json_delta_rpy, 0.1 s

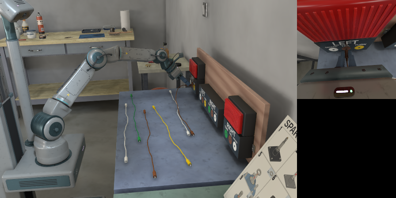R 754 342 78, 70 1 -72, 1 -100 0, 10. Base. Camera 456 -1149 589, 5 93 -37, 100 -6 -4

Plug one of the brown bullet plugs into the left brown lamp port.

{"arm": {"position": {"x": 4.9, "y": -0.8, "z": -0.5}, "grip": 0.00}}
